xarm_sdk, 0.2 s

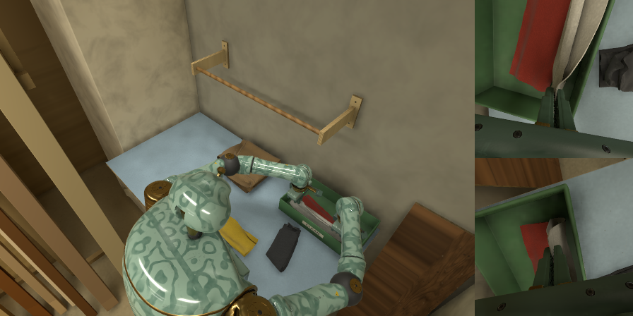R 622 -154 103, 18 1 -98, -98 -7 -18, 3. L 604 69 103, 18 3 -98, -98 -8 -18, 4. Base. Camera -81 -388 1158, 42 57 -70, 79 -62 -2
right.set_servo_cartesian([622.3, -154.1, 103.5, -169.9, -0.3, -86.0])
right.set_gripper_position(23)
left.set_servo_cartesian([603.9, 69.3, 103.4, -169.8, 0.7, -85.4])
left.set_gripper_position(28)
base.move(0.0, 0.0, 0.0)

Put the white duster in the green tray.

right.set_servo_cartesian([630.5, -153.3, 82.5, -169.7, -0.3, -86.1])
right.set_gripper_position(4)
left.set_servo_cartesian([612.8, 70.4, 81.8, -169.5, 0.7, -85.4])
left.set_gripper_position(0)
base.move(0.0, -0.1, 0.0)
